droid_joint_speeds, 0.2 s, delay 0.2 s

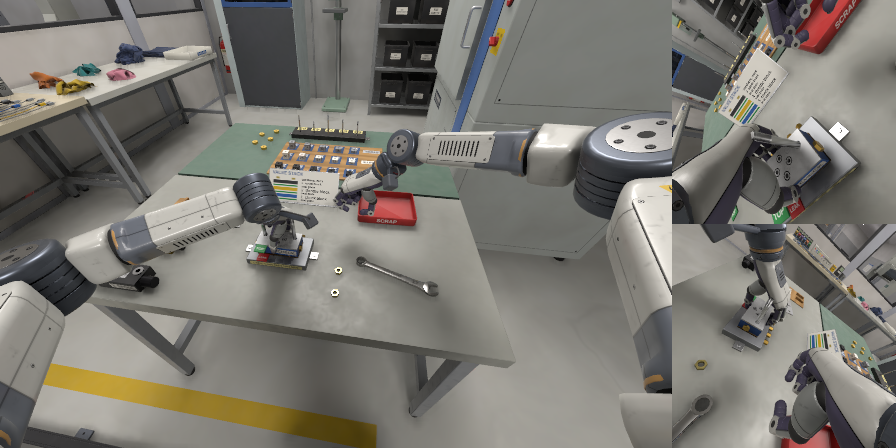R joints 104 27 -120 73 136 -42 -44, 645 -75 93, -1 0 -100, 36 93 0, 16, tips 17 25 107, 17 69 108, 6 44 74, -10 40 66, -22 39 60. L joints 73 35 -79 101 47 -82 45, 592 128 50, -5 24 -97, -96 27 12, 50, tips 16 -17 124, 20 -83 125, 4 -82 125, -13 -80 121, -27 -81 109. Torso joints 556. Base. Head -2 43. Camera 134 -3 533, 73 -3 -68, -4 -100 0

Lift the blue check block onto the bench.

[0.00, 0.00, 0.00, 0.00, 0.00, 0.00, 0.00, 0.83, 0.000, 0.000, 0.000, 0.000, 0.000, 0.000, 0.000, 0.000, 0.000, 0.000, 0.000, 0.000, 0.000, 0.000, 0.000, 0.11, -0.01, 0.09, 0.01, 0.12, -0.12, -0.06, 0.63, -0.002, 0.005, 0.005, 0.001, -0.006, 0.002, 0.001, -0.005, 0.000, 0.000, 0.000, 0.000, 0.000, 0.000, 0.000, 0.000, 0.000, 0.000, 0.00, 0.00, 0.00]
